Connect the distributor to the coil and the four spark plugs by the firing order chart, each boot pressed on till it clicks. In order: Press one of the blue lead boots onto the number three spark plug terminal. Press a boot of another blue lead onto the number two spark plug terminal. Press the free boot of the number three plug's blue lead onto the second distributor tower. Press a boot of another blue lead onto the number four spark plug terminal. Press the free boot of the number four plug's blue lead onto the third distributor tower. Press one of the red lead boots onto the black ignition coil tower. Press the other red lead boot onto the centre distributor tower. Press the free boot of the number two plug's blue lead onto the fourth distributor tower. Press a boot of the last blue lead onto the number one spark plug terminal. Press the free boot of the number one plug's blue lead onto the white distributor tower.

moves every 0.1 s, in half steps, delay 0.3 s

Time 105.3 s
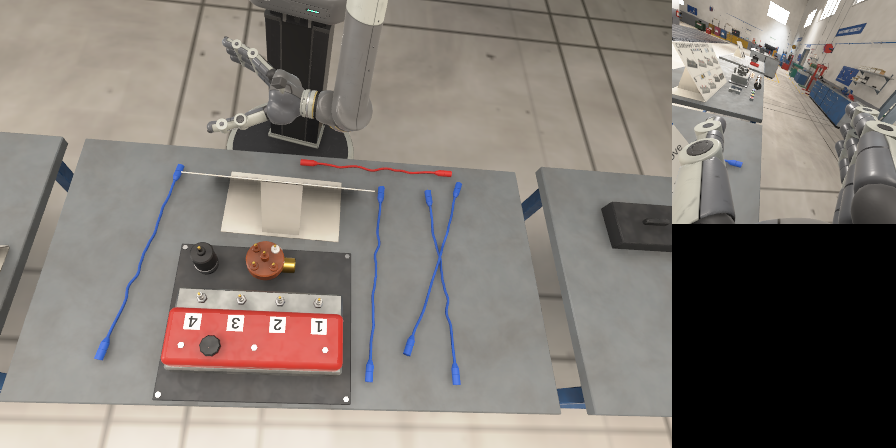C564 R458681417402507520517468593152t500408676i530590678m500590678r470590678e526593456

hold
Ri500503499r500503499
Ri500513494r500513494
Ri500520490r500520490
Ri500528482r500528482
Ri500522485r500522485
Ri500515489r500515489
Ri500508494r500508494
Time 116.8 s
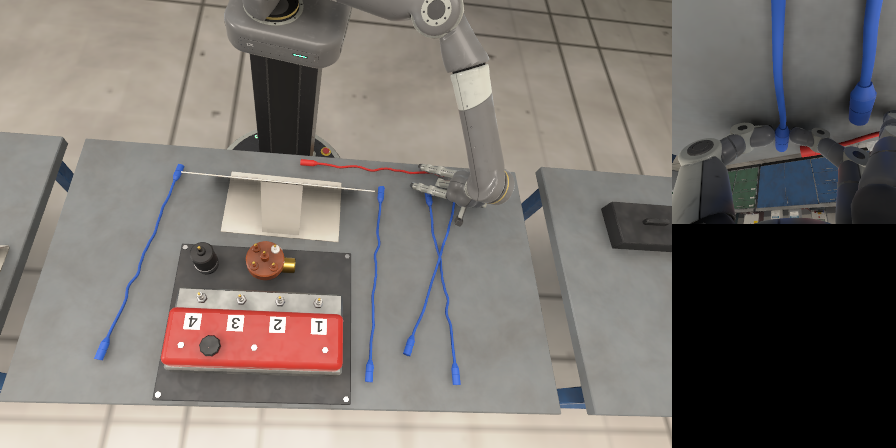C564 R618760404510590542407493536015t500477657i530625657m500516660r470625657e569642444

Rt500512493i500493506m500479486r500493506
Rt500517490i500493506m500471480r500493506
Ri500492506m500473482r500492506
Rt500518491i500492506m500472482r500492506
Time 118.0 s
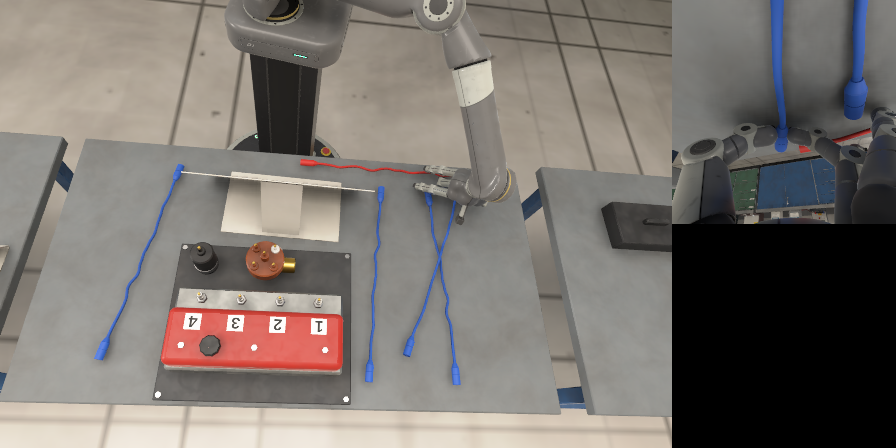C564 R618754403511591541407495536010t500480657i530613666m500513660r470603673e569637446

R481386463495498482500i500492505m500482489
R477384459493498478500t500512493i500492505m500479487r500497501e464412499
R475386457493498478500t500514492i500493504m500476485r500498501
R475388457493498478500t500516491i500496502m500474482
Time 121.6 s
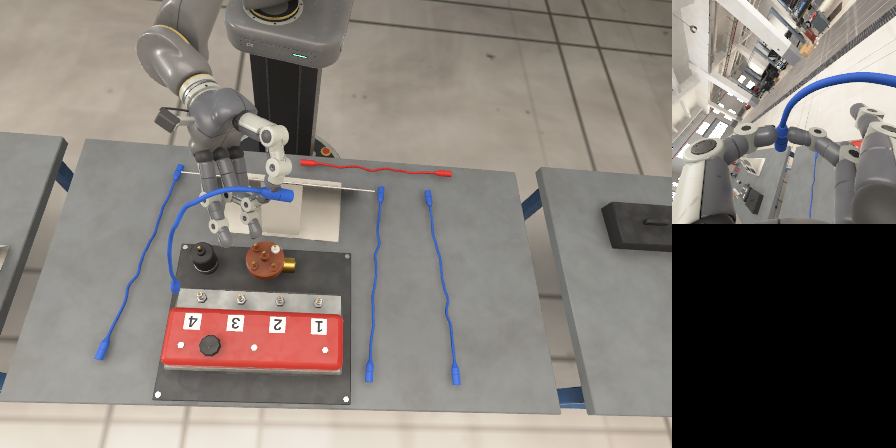C564 R484633323552511415445580477010t500480658i530595676m500513660r470595677e491562444

R446606490521528525500
R460610487527522529500
R471616485531518531500
R483618481533514533500
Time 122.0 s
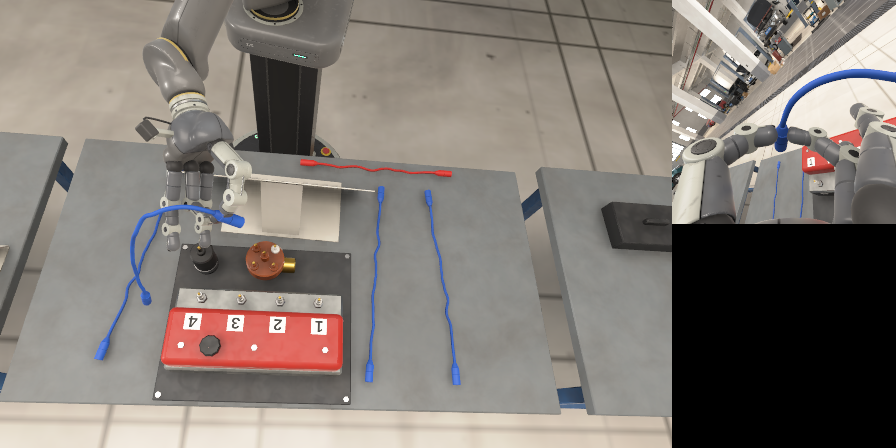C564 R467654321529525408429571498010t500480658i530595676m500513660r470595677e497567436

R495620476533512533500
R503618476533510531500e568564452
R509620474533508529500
R511618474529506527500
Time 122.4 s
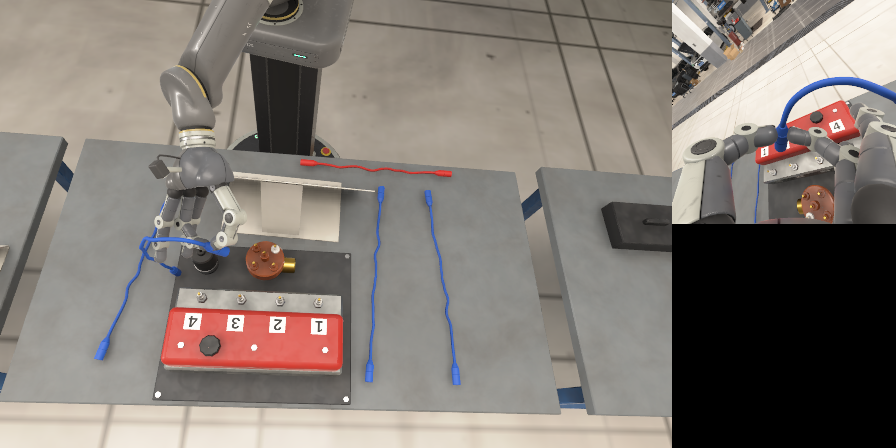C564 R462680318510551415416550520010t500480658i530595676m500513660r470595677e507577426

R511612474527504523500
R511590478519504517500
R509568484512502512500
R508546490506502506500
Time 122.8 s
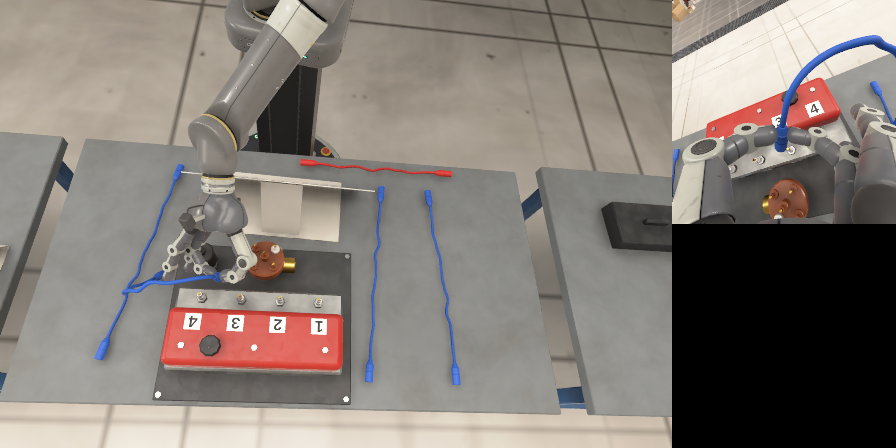C564 R463706312496569428409528532010t500480658i530595676m500513660r470595677e518593415

R504530494
R502516498500500502500t500518489i500499501m500472480r500499500
Rt500514492i500496502m500476485r500497501
Rt500511494i500493503m500481489r500496502
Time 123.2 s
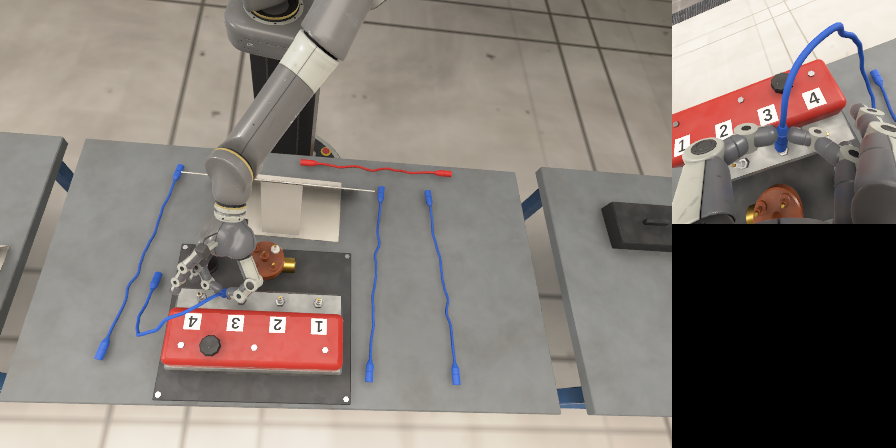C564 R463717310491573432409521535010t500480658i530595676m500513660r470595677e521601410

R500500500t500509495i500496501m500484491r500497501
Ri500500499r500499500
Ri500503499r500502499
hold
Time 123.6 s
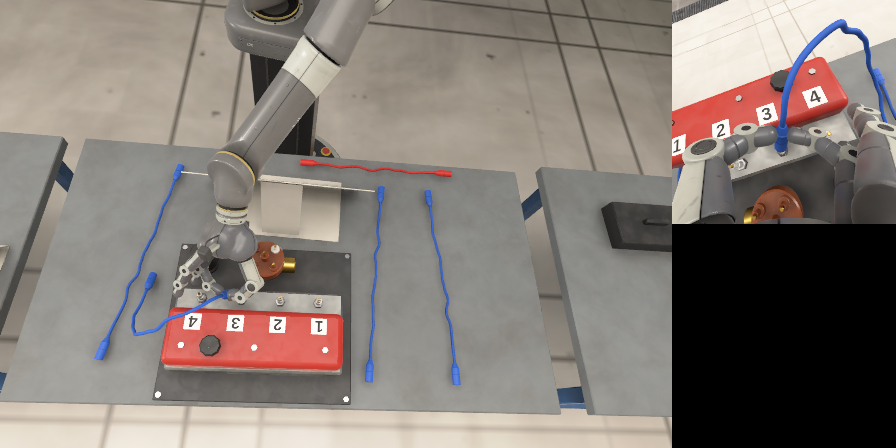C564 R464718310490573432408520534010t500480658i530590678m500513660r470591678e522602410

Ri500503499r500503499
hold
hold
hold
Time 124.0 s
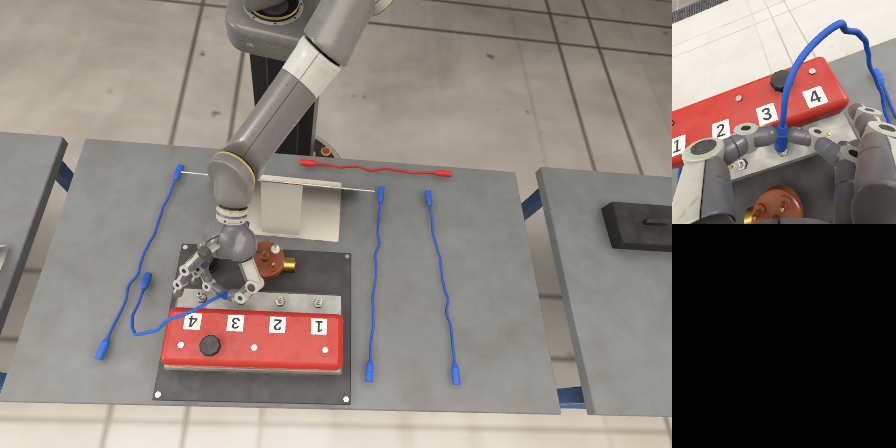C564 R464718310490573432408520534010t500480658i530593677m500513660r470593677e522602410

hold
hold
hold
hold
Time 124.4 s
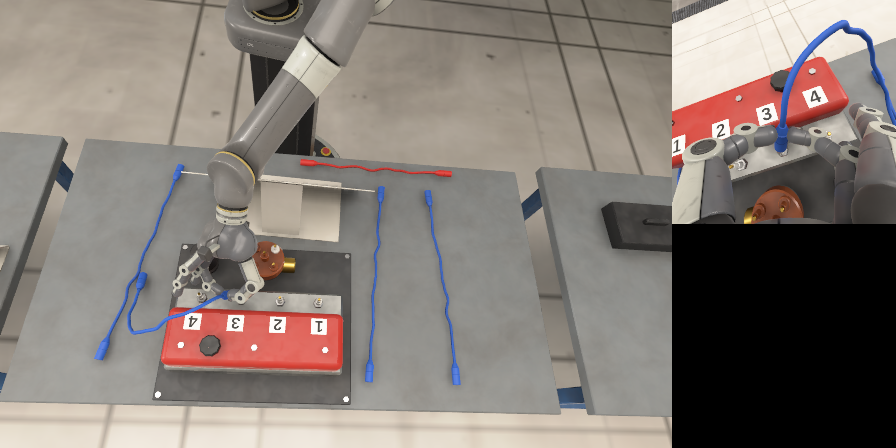C564 R464718310490573432408520534010t500480658i530594676m500513660r470594677e522602410

hold
hold
R502508500
R506516498
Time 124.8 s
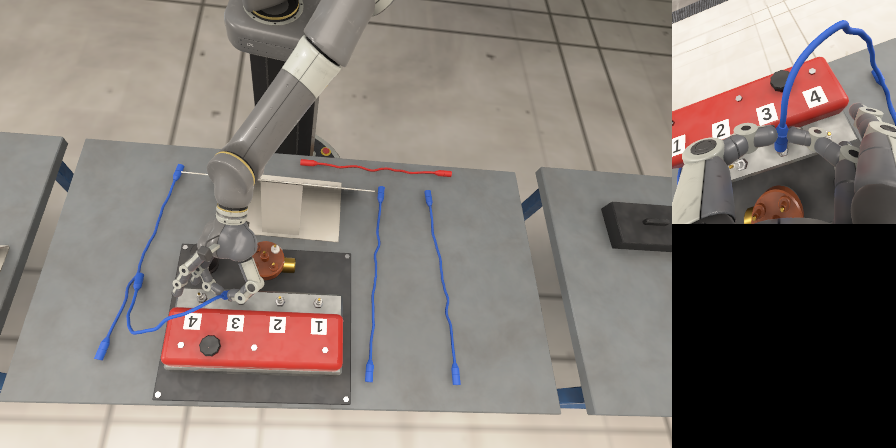C564 R464718310490573432408520534010t500480658i530594676m500513660r470594677e522602410

R508520498
R508518500
R506516502
R506514504
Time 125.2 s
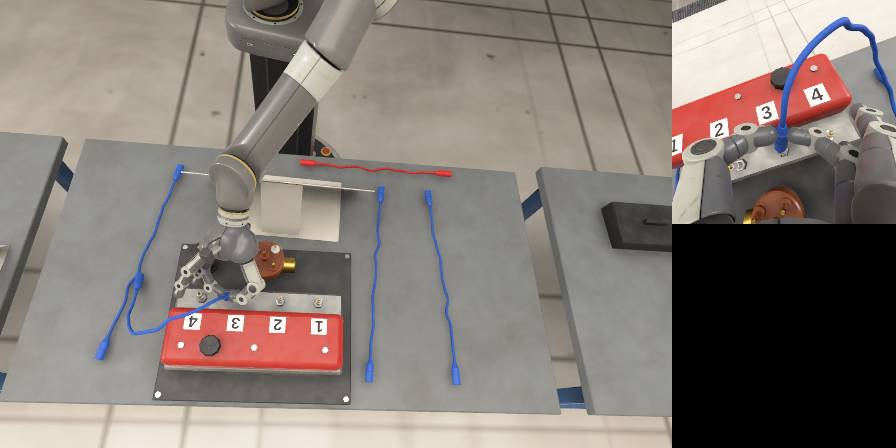C564 R465721309490573432408520534010t500480658i530594676m500513660r470594677e523605409

R506514506
R506512506500500502500
R506508508504500508500
R506502510506500514500
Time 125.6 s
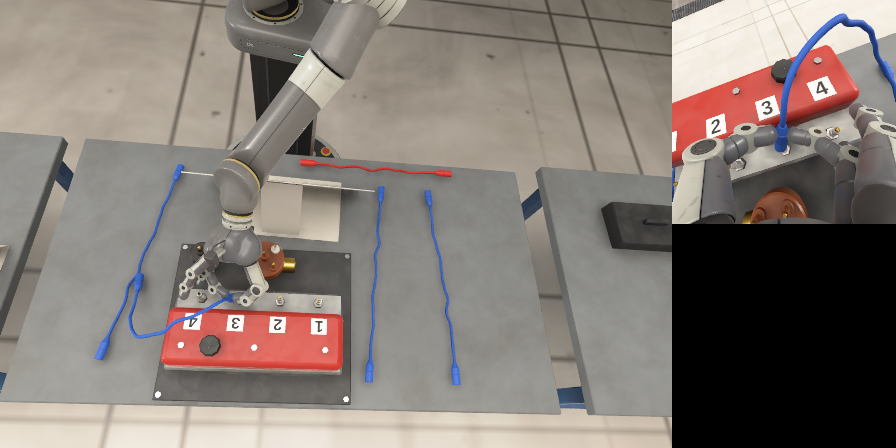C564 R466724310491573432408520534010t500480658i530594676m500513660r470594677e525608408

R510500510507500516500t500510495i500501500m500483490r500501499
R512500512507500518500t500512493m500480487
R512500514507500518500t500514492m500477485
R512500514507500516500t500516490m500474482
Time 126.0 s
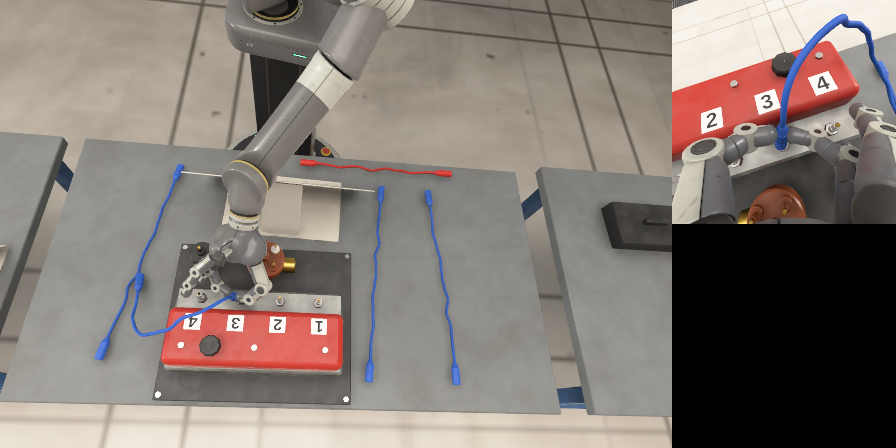C564 R467725312484574434407511535011t500480658i530594676m500514661r470594677e529609410

R508502508504500510500t500518489m500472480
R502504504t500519488m500469478
hold
hold
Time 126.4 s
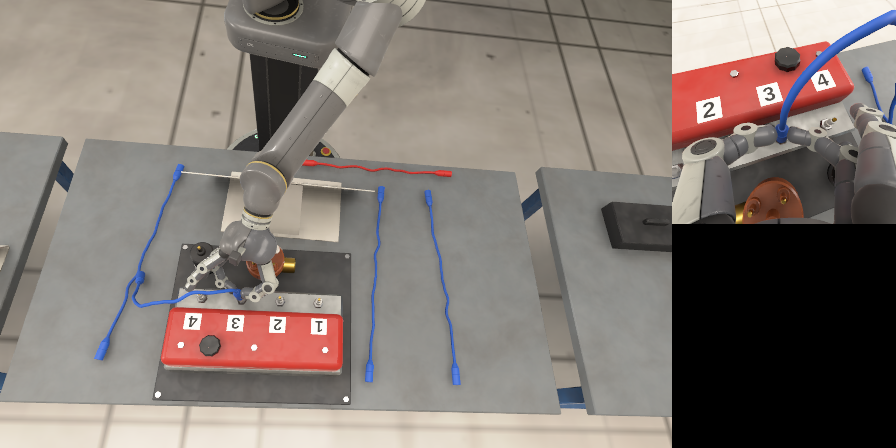C564 R469725313476574437406500535011t500480658i530595676m500514661r470595676e534609413

hold
R502502502
hold
hold
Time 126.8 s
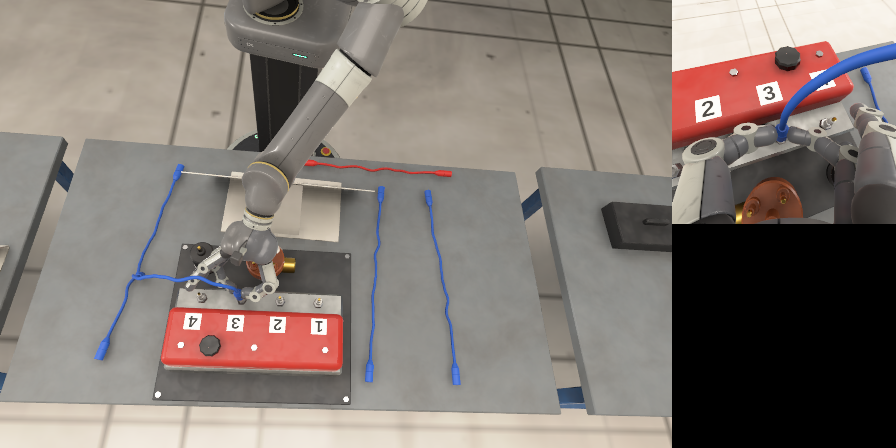C564 R469726314476574437406499535010t500480658i530595676m500513661r470595676e535610414

hold
R502506502
R502512502
R502516502
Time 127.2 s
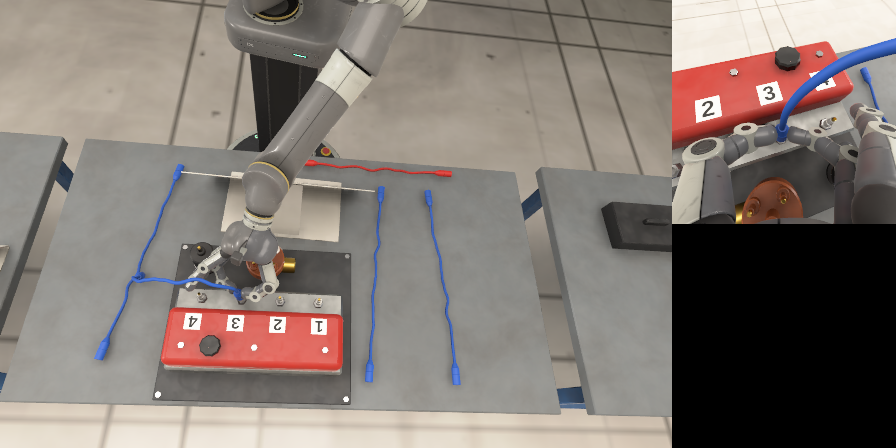C564 R469725314476574437406499535010t500480658i530595676m500514661r470595676e535610414

R502518502
R502520504
R502524502
R502526502
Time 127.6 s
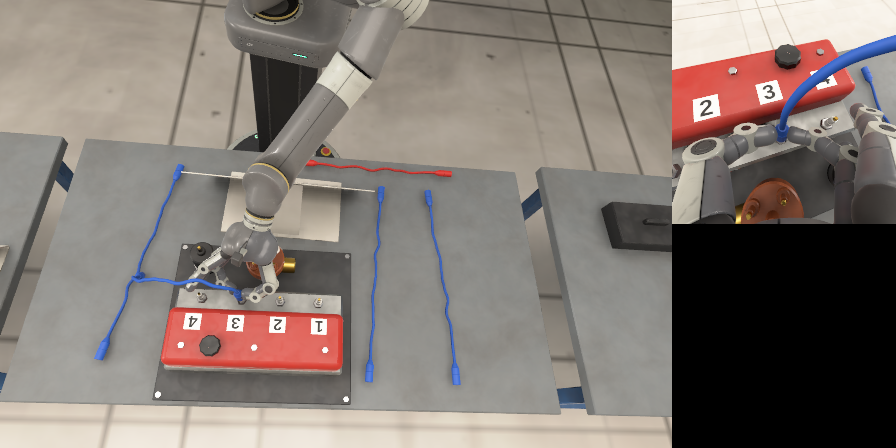C564 R469727314476574437406500535011t500480658i530595676m500514661r470595676e535611413

R502520502
hold
hold
hold
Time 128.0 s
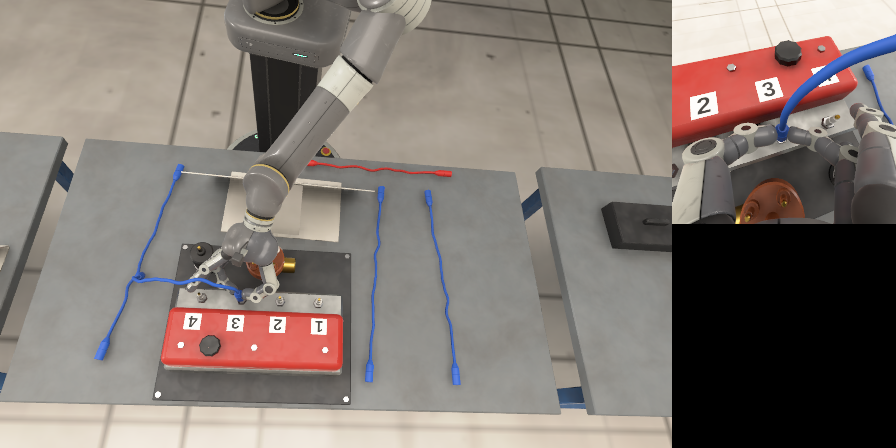C564 R469728314476574437406500535011t500480658i530595676m500514661r470595676e536613413

R500508502
R500496502
R500494500
Rt500518489i500499500m500471479r500499501
Rt500519488m500471478
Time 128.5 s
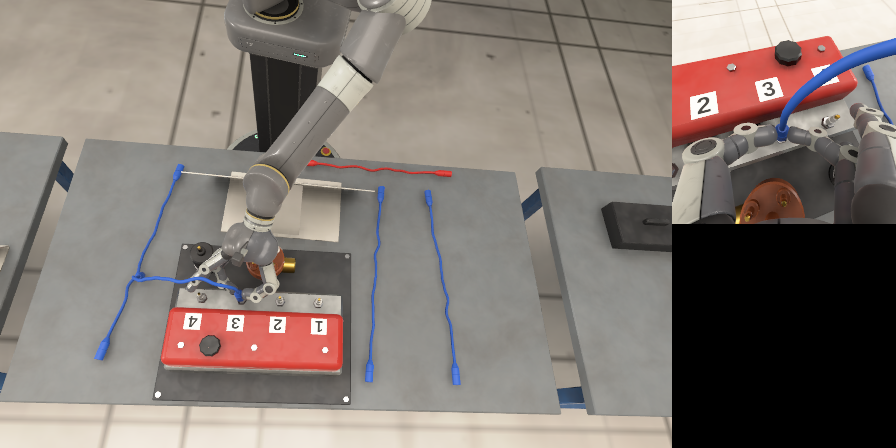C564 R469728314476574437406500535011t500480658i530595676m500514661r470595676e536612413

Rm500470477
Rt500515491m500476484r500500499
Rt500505497m500491495r500501500
R502498502t500499500m500501500
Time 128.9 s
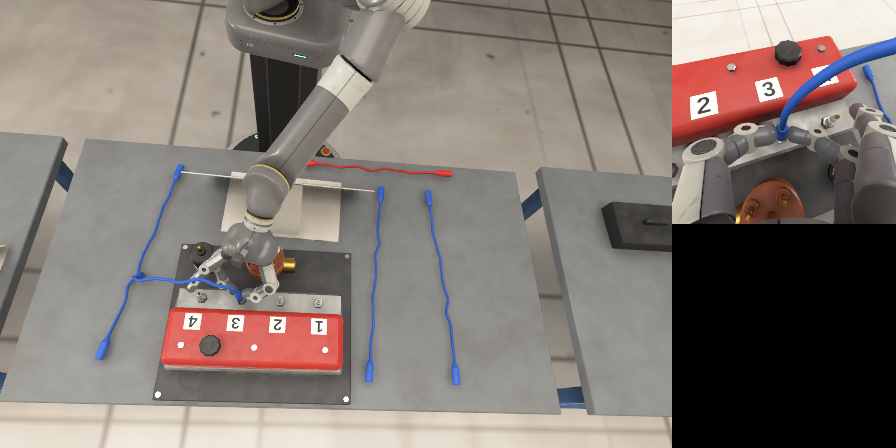C564 R469728314476574437406499535010t500480659i530594677m500514661r470594677e536612413

Rt500498500m500502500
R500498502t500496500m500503500r500499500
R500498502t500495500m500504500
R500496504t500489499i500514493m500514498r500514492
R502492506i500520489r500520488
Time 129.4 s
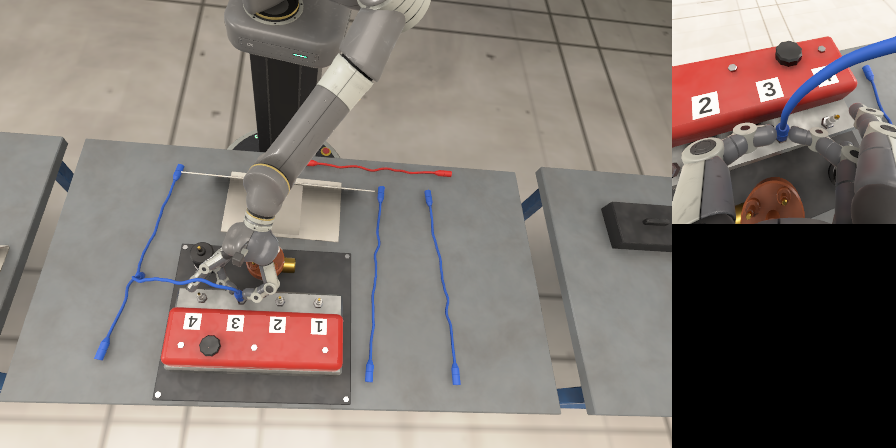C564 R469727314476574437406500535015t500478659i530594676m500516662r470595677e536612413

R502490508t500494500i500520488m500510499r500520488
Rt500498500i500516489m500504500r500515490
R500498502i500512491r500510492
Ri500509493r500509493
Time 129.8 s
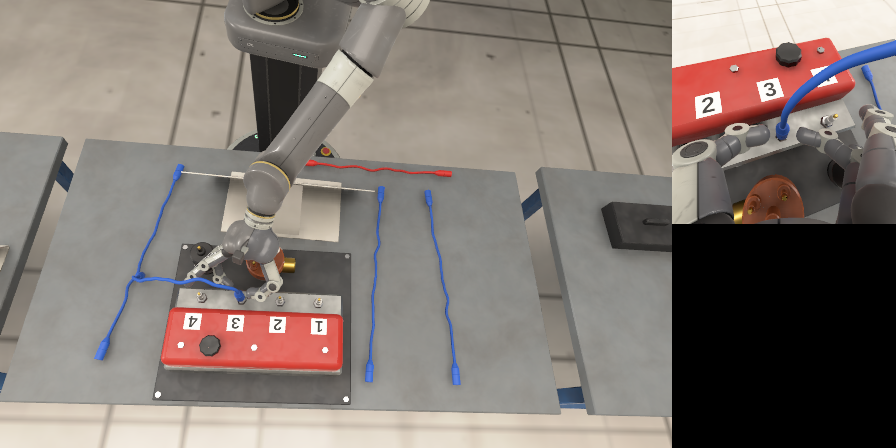C564 R470726315476574438406500535036t500469658i530611668m500528660r470611667e536610414

Ri500506495
R500496502
R506476514
R517452529500496502500
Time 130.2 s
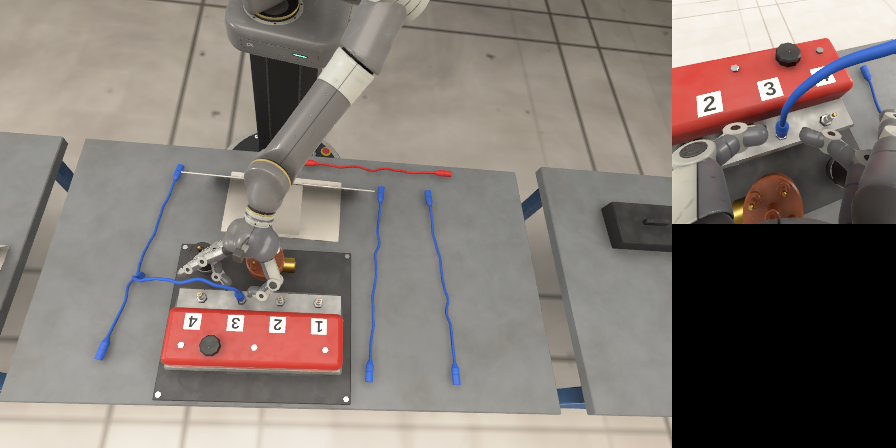C564 R470726315476574438406499535038t500468658i530623658m500529660r470623658e536609415

R531430541502488504500
R543420545502480504500e488412566
R561424542504466506500
R575432538506454510500
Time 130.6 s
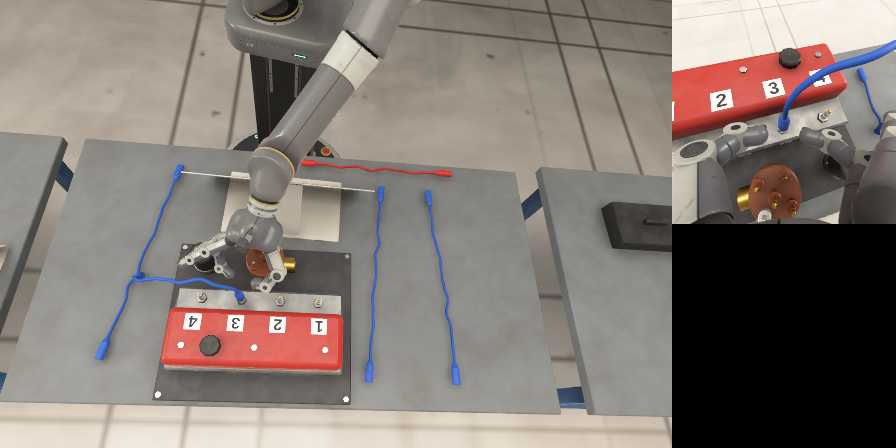C564 R474716321478574437405498531038t500468658i530624657m500529660r470624657e537600422

R585446527508446510500
R587462517508442510500
R584476509508442510500
R584482507508440508500
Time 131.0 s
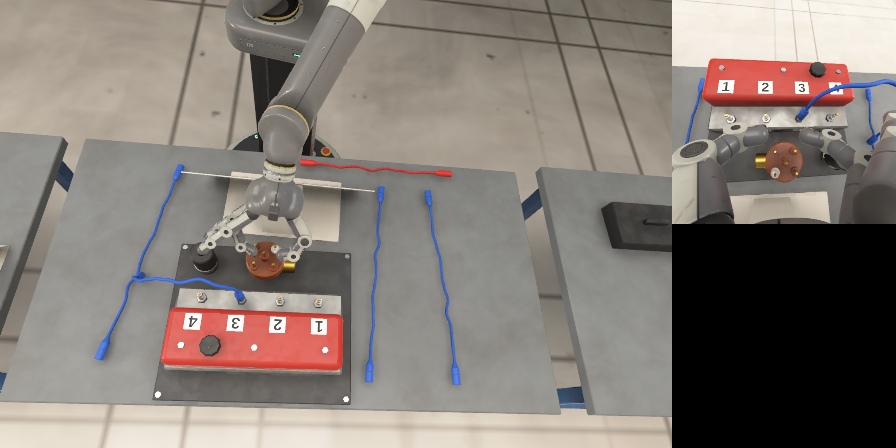C564 R490701329494576435400491499038t500468658i530624657m500529660r470624657e532583437

R586486507508440506500
R586488507510440504500
R590486509510440504500
R592486513508442502500
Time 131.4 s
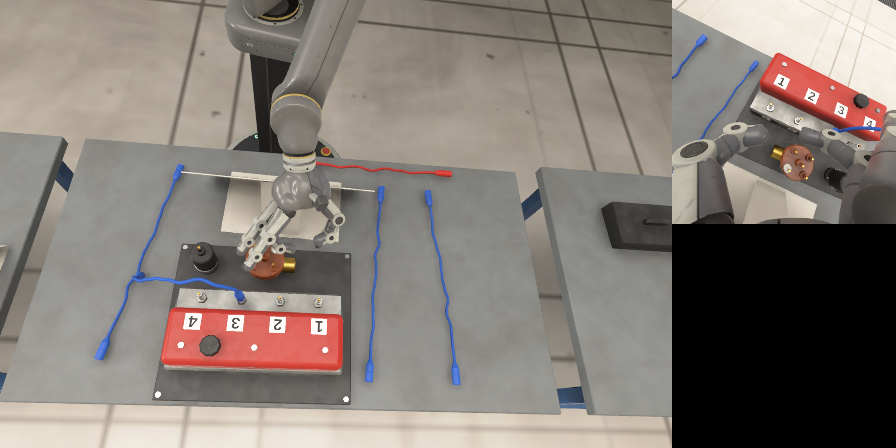C564 R509697331516580442411486456038t500468658i530625657m500529660r470624657e524576440

R597486521508440498500
R599484527508440496500
R601486535506440496500e500506488
R606490547506440494500e504510486
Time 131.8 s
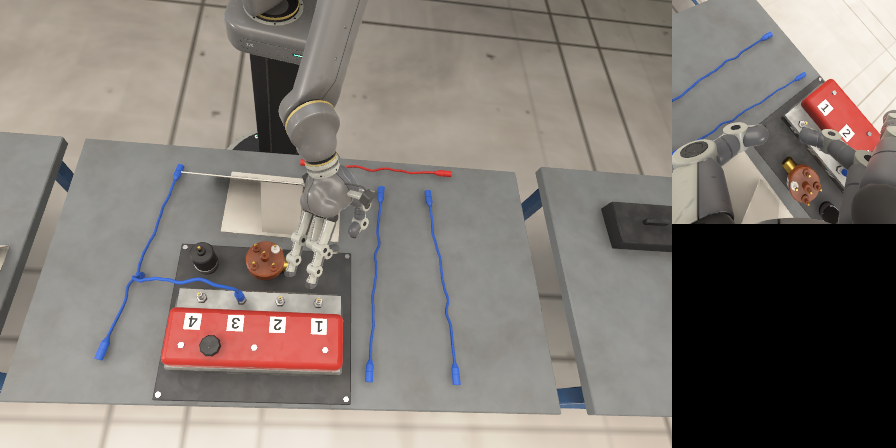C564 R531694334537583459440488421038t500468658i530625657m500529660r470624657e520574438

R606500557504440492500e501510484
R598508561500440492500e503514482
R590520563498440494500
R584530565498440496500m500499500
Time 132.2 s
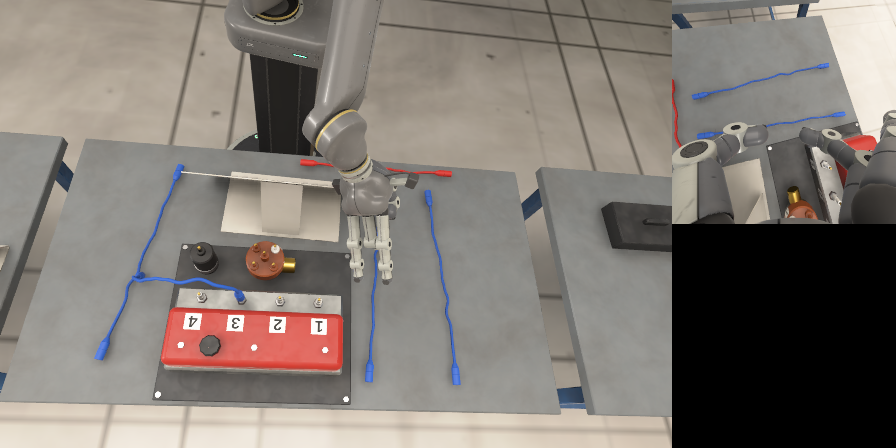C564 R554692345553583482480492402038t500468658i530625657m500529660r470624657e521576436

R574540564496442498500
R562548560494442498500
R554552558494440500500
R548554554494442504500e535544477
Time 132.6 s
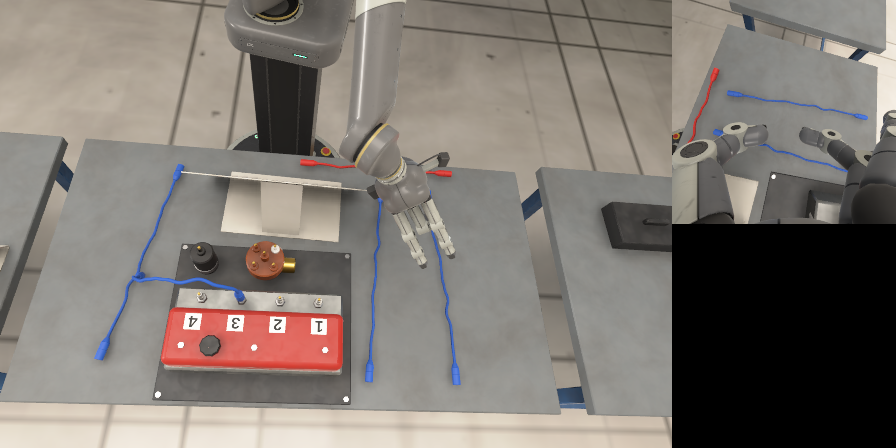C564 R572698359558581506525489404037t500468658i530625657m500529660r470624657e524580432

R544558551494442506500e539546481
R540560551494442506500e539548483
R536562549494442506500e540550487
R534564547494444506500e542554491
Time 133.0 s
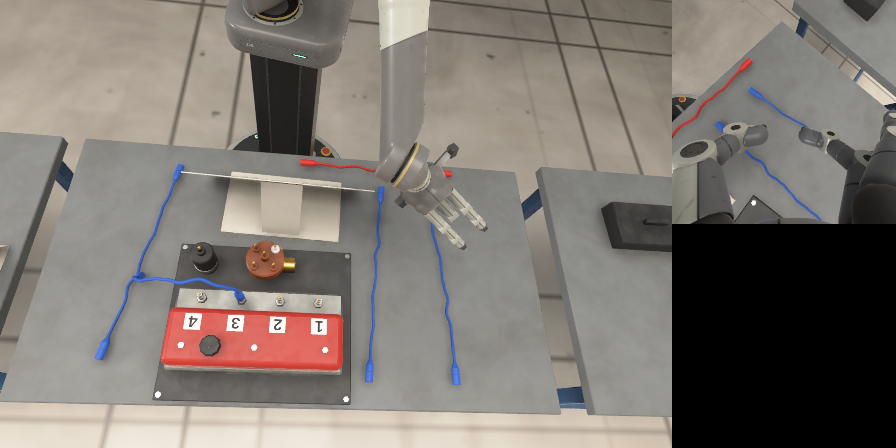C564 R583710372548584526565486425037t500468658i530625657m500529660r470624657e530589427

R534568547492444506500e546556495
R534572547492444508500
R530580547492444508500
R525582543494450508500
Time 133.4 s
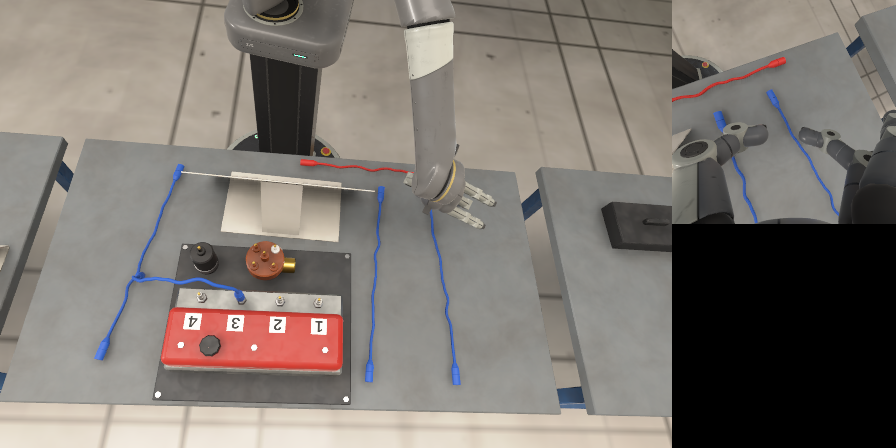C564 R590725383529587540591487462037t500468658i530625657m500529660r470624657e540601424

R519574533494462506500
R513562524496474504500
R506546514498488502500e520536505
R502534506498496500500e514524504
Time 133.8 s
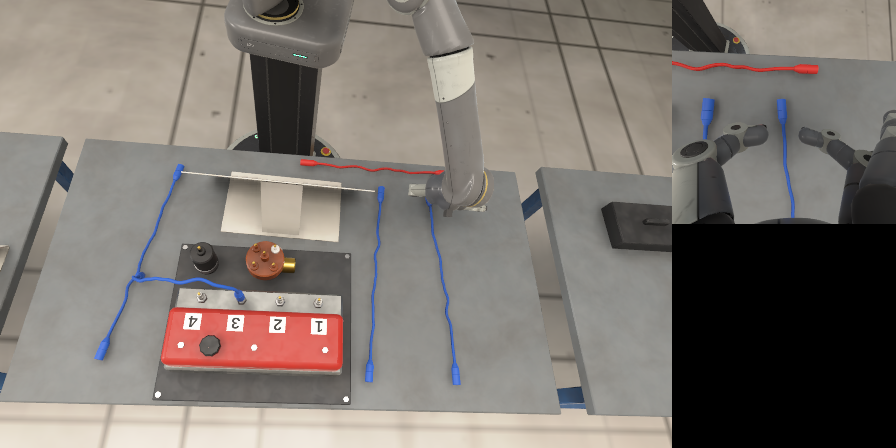C564 R596742392508590543600492499037t500468658i530625657m500529660r470624657e549615425

R500516502
R500504500
hold
hold
